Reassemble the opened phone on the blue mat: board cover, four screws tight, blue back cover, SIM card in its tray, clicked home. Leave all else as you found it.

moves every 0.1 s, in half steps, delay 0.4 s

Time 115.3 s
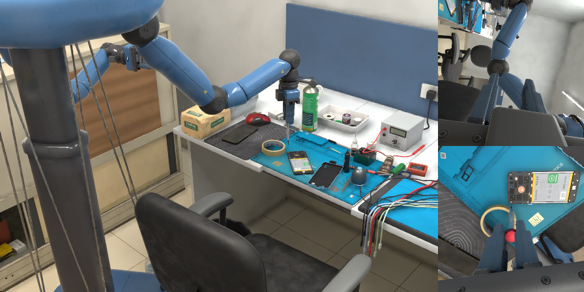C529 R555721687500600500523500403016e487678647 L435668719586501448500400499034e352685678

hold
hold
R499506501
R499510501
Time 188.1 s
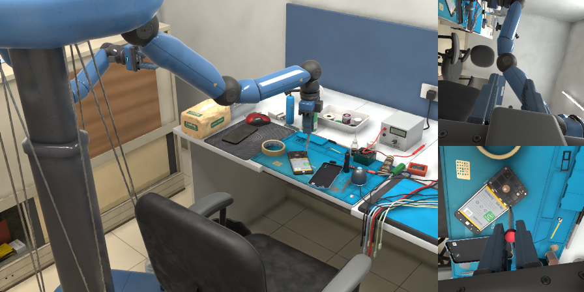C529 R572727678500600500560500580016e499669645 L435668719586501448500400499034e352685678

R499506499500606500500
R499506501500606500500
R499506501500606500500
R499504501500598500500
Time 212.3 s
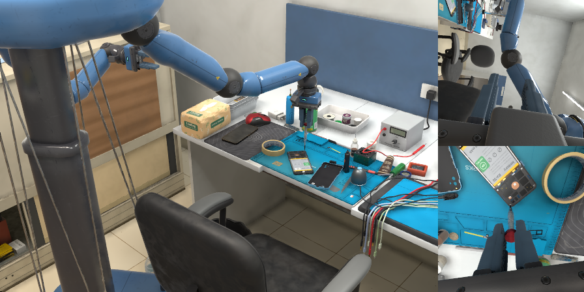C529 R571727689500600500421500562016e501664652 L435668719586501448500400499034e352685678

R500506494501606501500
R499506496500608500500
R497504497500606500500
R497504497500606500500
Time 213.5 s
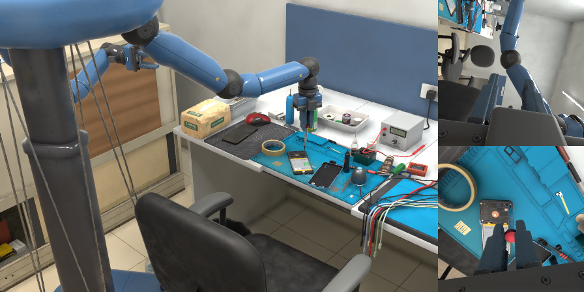C529 R571727687500600500600500508016e500666650 L435668719586501449500400499034e352685678

R499488499501516499500
R501488499501460499500
R501494499500416500500
R501498499500400500500
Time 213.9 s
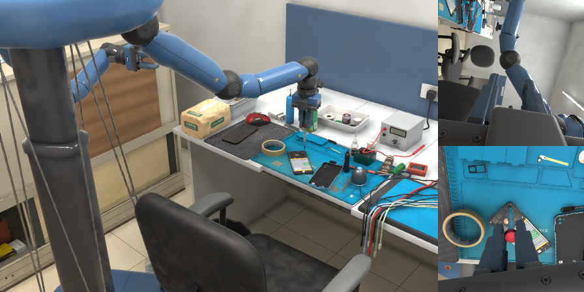C529 R570727687499600500580501440016e500666650 L435668719586501449500400499034e352685678

R503500500500396500500
R504500501500396500500
R503498503499396499500
R504498501500396500500
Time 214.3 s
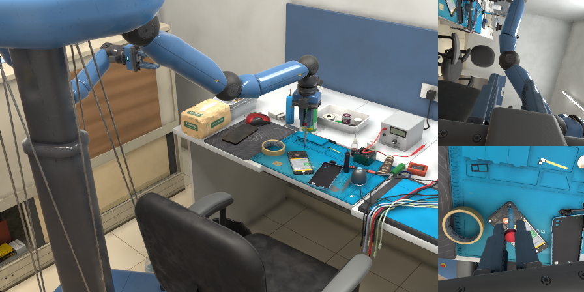C529 R571725687500600500597500474016e500666650 L435668719586501448500400499034e352685678

R501498501500394500500
R500498503500394500500
R500500503500396500500
R500500503500396500500
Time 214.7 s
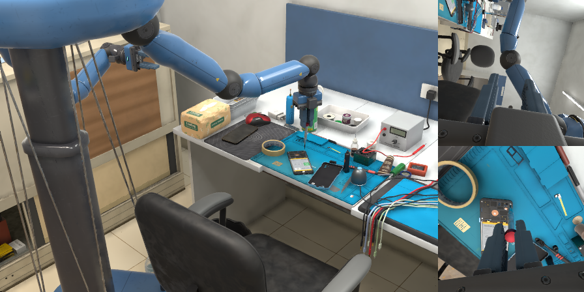C529 R571725688500600500586500550016e501665651 L435668719586501449500400499034e352685678

R500500503500396500500
R500500503500396500500
R500498503500396500500
R497498503500394500500
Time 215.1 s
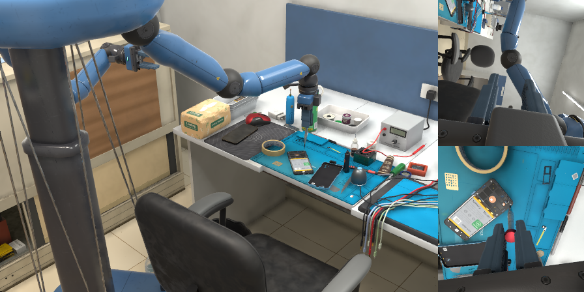C529 R572725688500600500524500597016e501665651 L435668719586501449500400499034e352685678

R496498501500394500500
R496500501500396500500
R496500501500396500500
R497500500500396500500
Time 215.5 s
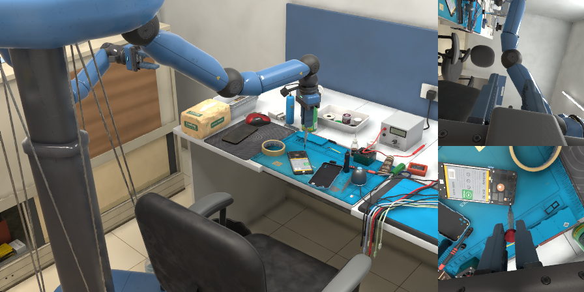C529 R572725689500600500448500585016e501664651 L435668719586501448500400499034e352685678

R497498500500394500500
R496498499500394500500
R496500499500396500500
R497500497500396500500
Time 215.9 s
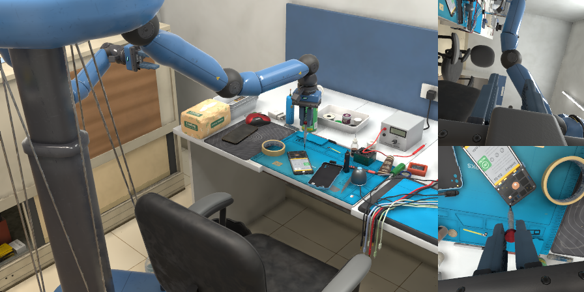C529 R571725689500600500402500522016e500665651 L435668719586501449500400499034e352685678

R497498497500396500500
R499498496500396500500
R499500496501396499500
R497500494501394499500
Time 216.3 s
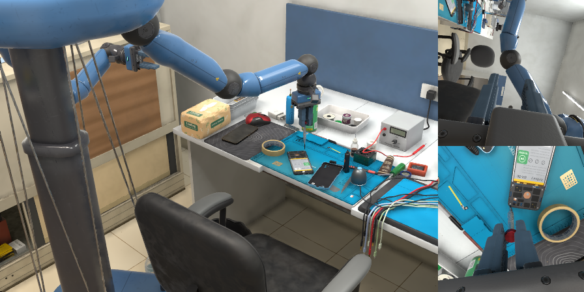C529 R570725689500600500416500445016e500666651 L435668719586501448500400499034e352685678

R499500496500402500500
R500498497500440500500
R501498499500478500500
R500500500
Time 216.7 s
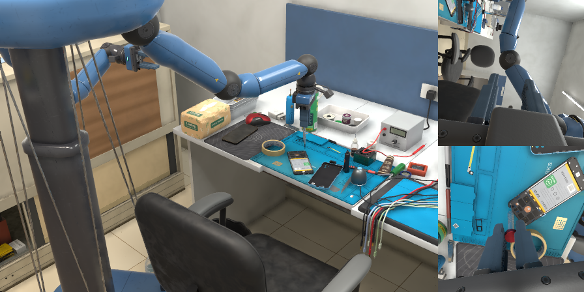C529 R570725688500600500481500402016e499667650 L435668719586501448500400499034e352685678

hold
hold
R500504500
R500508500
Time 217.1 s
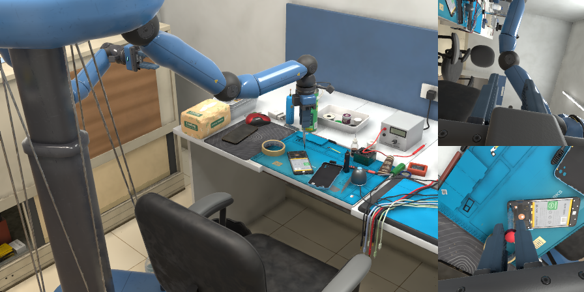C529 R570725688500600500518500402016e499667650 L435668719586501449500400499034e352685678

R500510500
R500510500500508500500
R499506501500544500500
R500506503500582500500
R499506504500602500500
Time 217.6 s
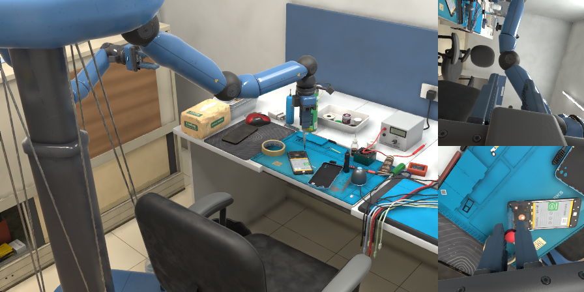C529 R570726688500600500518500402016e499667650 L435668719586501449500400499034e352685678

R500506503500606500500
R500506503500606500500
R501506501501606501500
R503506500501606501500
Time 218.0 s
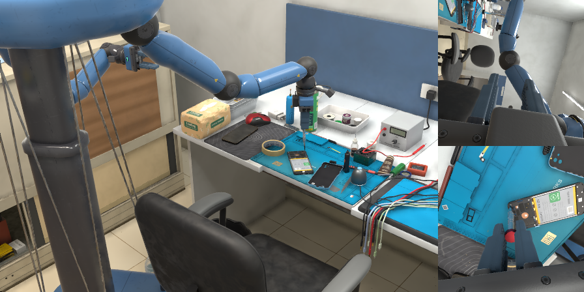C529 R570727688500600500476500403016e499666651 L435668719586501449500400499034e352685678

R503506503499606501500
R503506503499606501500
R501506501500606500500
R504506499501606501500
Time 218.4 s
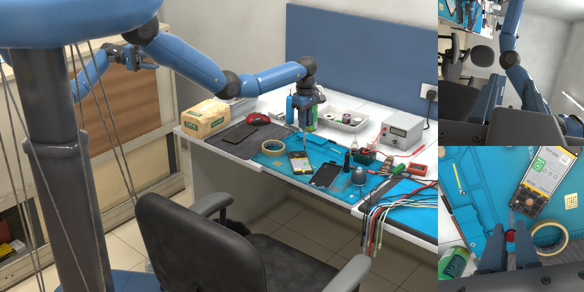C529 R570727689500600501414501449016e500666651 L435668719586501448500400499034e352685678

R503506497501606501500
R501506499500606500500
R501506499500606500500
R501506496501606501500
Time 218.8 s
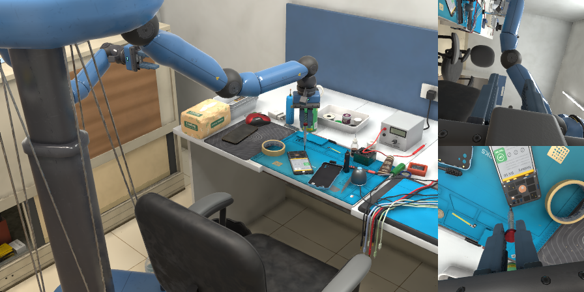C529 R571727689501600500404501526016e501665652 L435668719586501448500400499034e352685678

R501506496501606501500
R499506499500606500500
R499506499500606500500
R500506497501606501500
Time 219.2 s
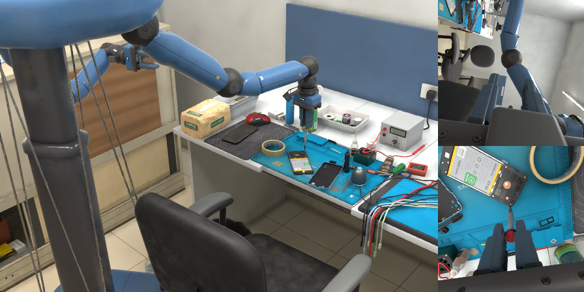C529 R572727689500600500451500587016e501664651 L435668719586501448500400499034e352685678

R500506497501606501500
R499506496501606501500
R494506497501606499500
R494506497501606499500
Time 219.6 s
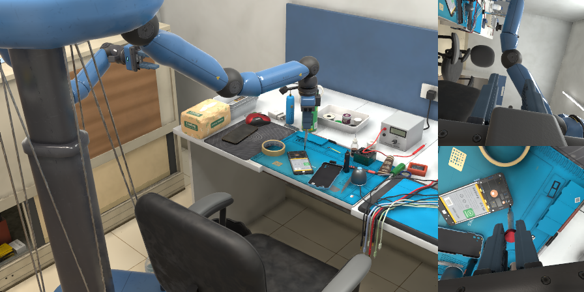C529 R572727688500600499528500596016e501664651 L435668719586501448500400499034e352685678

R497506500500606500500
R497506500501608501500
R496506501500606500500
R496506501500606500500
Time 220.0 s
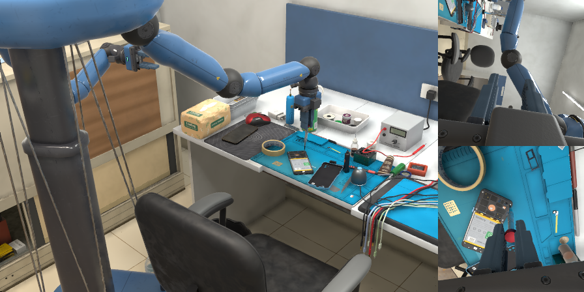C529 R571727687500600500588500547016e500666650 L435668719586501448500400499034e352685678

R497504503500598500500
R497496500501562499500
R497488500501516499500
R504488499501460501500
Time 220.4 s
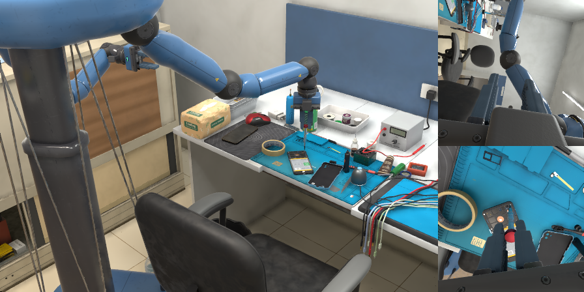C529 R571727687500600500595500469016e500666651 L435668719586501449500400499034e352685678

R503494500499416501500
R501498499500398500500
R503500500500396500500
R504500501500396500500
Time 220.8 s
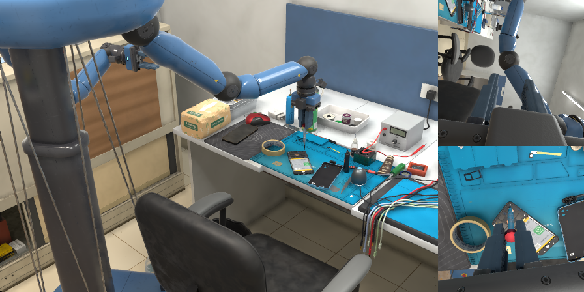C529 R570725688500600500581500441016e500666650 L435668719586501449500400499034e352685678

R504498501500396500500
R501498501500396500500
R501498501500396500500
R500500503500396500500
